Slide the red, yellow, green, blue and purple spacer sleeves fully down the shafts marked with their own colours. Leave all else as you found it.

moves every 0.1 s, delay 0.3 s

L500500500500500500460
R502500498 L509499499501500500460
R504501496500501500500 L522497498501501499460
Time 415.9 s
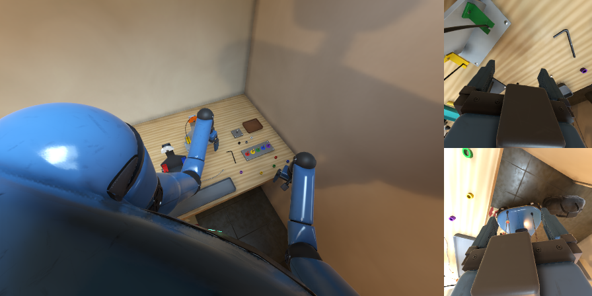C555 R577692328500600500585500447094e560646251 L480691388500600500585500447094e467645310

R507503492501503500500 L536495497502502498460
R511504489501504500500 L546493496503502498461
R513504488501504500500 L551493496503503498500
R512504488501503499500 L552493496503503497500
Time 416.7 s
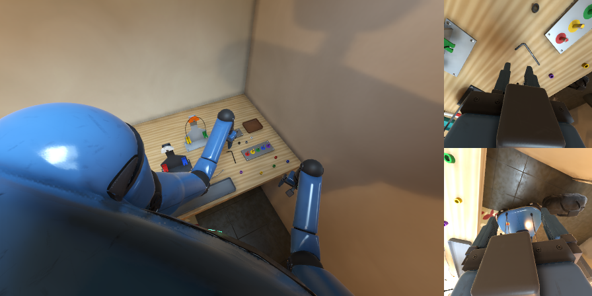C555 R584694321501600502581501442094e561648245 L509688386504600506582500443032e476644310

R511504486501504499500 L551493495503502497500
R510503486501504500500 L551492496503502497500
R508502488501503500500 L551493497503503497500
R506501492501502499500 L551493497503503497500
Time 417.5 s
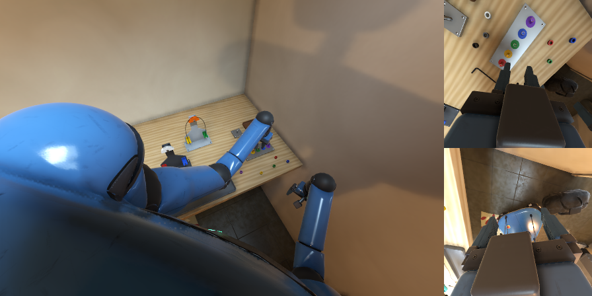C555 R592696311502600505575502434094e561651235 L552682383512598515578500437032e495636314

L539494497502502497500
L529495498502502498500
L517497499
hold
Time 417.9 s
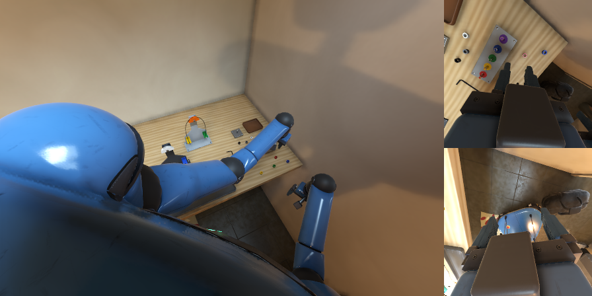C555 R592697311502600505575502434094e561652235 L576679381517597519575500434032e507628315

L500499500
hold
hold
R500502499 L500502500
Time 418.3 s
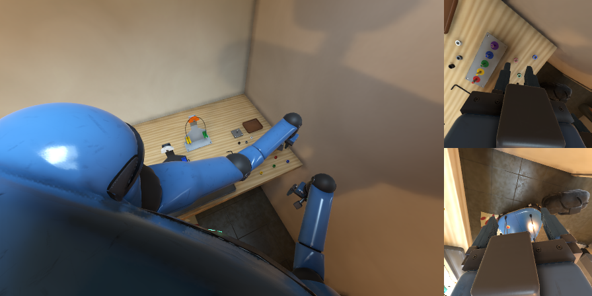C555 R592697311502600505575502434094e561652235 L583679381518596520574500433032e512623316

R500508499e500508500 L500508500e500509500
R500515500e500517501 L500515500e500518500
R500521500e500521501 L500522500e500522500
R500526501e500521500 L500526501e500521500
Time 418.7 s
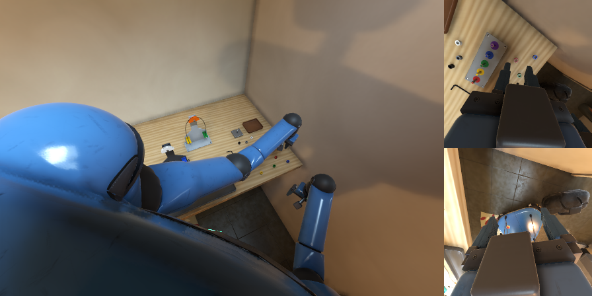C555 R592697310502600505575502434094e561651235 L583679381518596520574500433032e512623316

R500525500e500521500 L500525500e500521500
R500521500e500521500 L500521500e500521500
R500520499e500521500 L500520499e500521500
R500520499e500520500 L500519500e500521500
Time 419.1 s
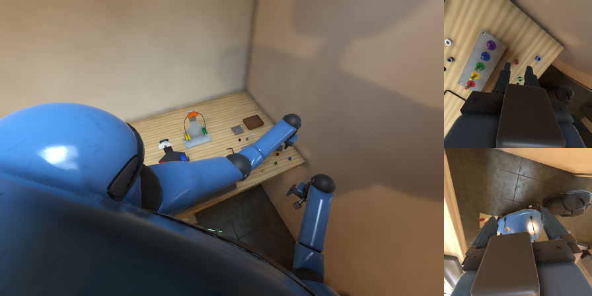C555 R592698310502600505575502434094e561650235 L583680381518596520574500433032e512622316

R500519500e500520500 L500519500e500521500
R500519500e500520501 L500519500e499521500
R500516500e501520501 L500516500e499521500
R500509500e501515501 L500509500e500516500
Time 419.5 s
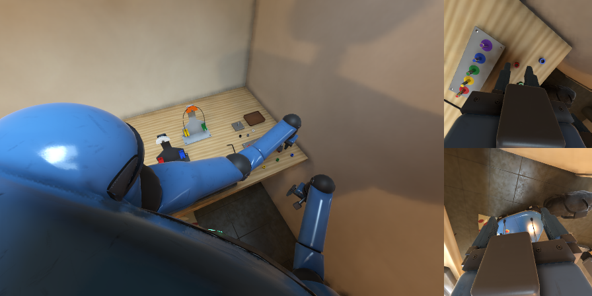C555 R592698310502600505575502434094e561651235 L583680381518596520574500433032e512622316

hold
hold
hold
hold
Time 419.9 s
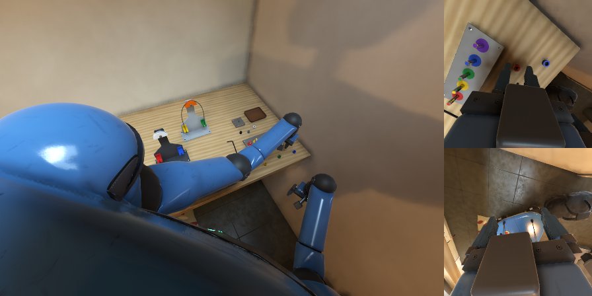C555 R592696310502600505575502434094e561651235 L583678381518596520574500433032e512623316

hold
L499506500
L499512500
L499514500
L500511500
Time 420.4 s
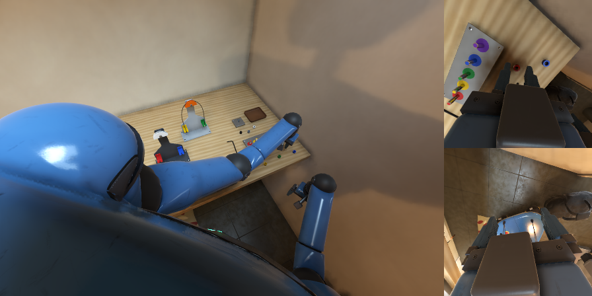C555 R592697311502600505575502434094e561652235 L583678381518596520574500433032e512623316

L500508500
L500505500
hold
hold
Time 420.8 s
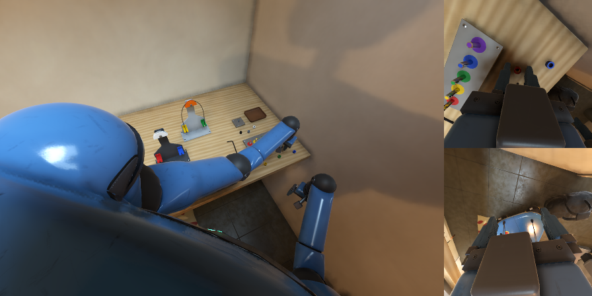C555 R592697310502600505575502434094e561652235 L583684381518596520574500433032e512623316

L500500500500500500468
hold
hold
hold
hold
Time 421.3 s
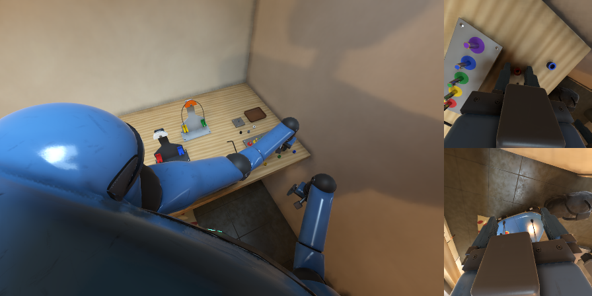C555 R592697310502600505575502434094e561652235 L583685381518596520574500433032e512623317

hold
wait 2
L500490499
L498479500
L490471501
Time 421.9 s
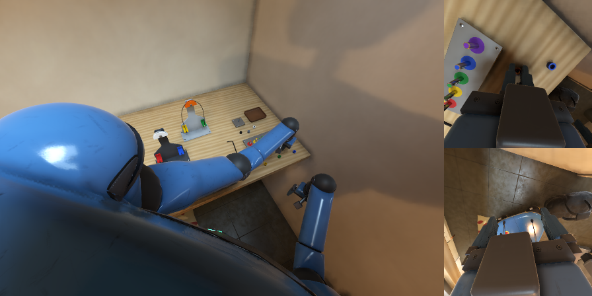C555 R592697310502600505575502434094e561652235 L583685381518596520574500433015e512623317

L479469502
L465478504
L453489506
L447496506
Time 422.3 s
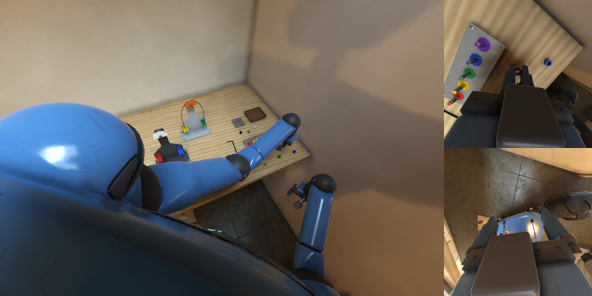C555 R592697310502600505575502434094e561652235 L581677382518596521574500433015e510625316

L447498506
L449500506
L453501505
L464502504
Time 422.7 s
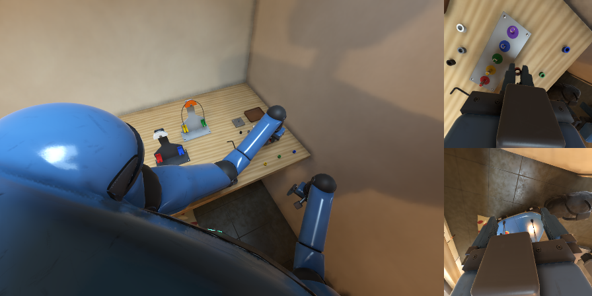C555 R592697310502600505575502434094e561652235 L562670384519596521574500433015e499634314

L476504503
L488503501
L496501501
hold
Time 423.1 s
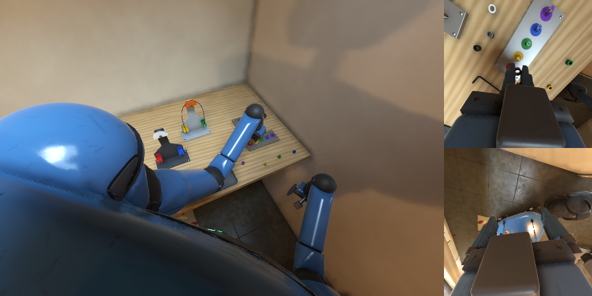C555 R592697310502600505575502434094e561652235 L542671386519596520574500433015e489640312

hold
L500500499
L500502499
L500504500
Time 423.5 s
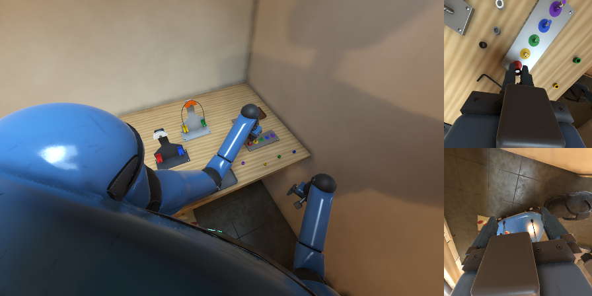C555 R592697310502600505575502434094e561652235 L539672386518596520574500433015e487641311

L500506500
L500506500
L500505500
L500505500
L500505500
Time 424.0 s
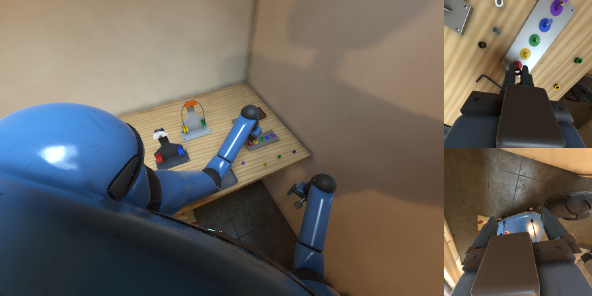C555 R592697310502600505575502434094e561652235 L539673386518596520574500433015e487641311

L500505500
L500505500
L500505500
L500505500
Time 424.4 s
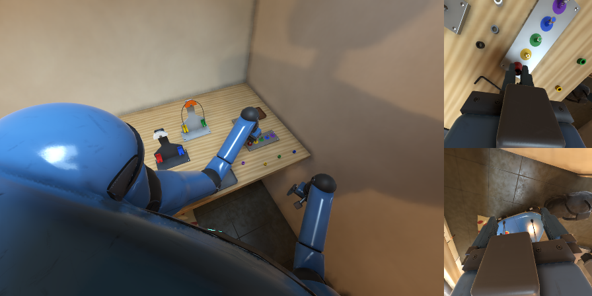C555 R592697310502600505575502434094e561652235 L539676386518596520574500433015e486641310

L500505500
L500505500
L500505500
L499505500
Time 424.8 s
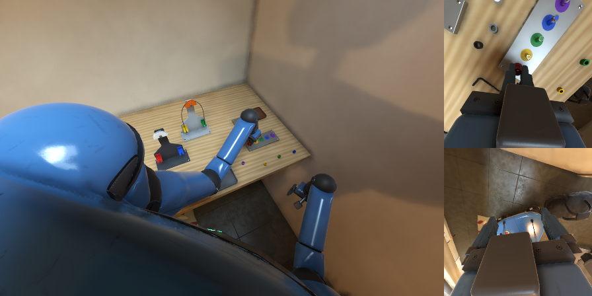C555 R592697310502600505575502434094e561652235 L539678386518596520574500433015e486642310

L499505500
L500505500
L500505500
L500503500
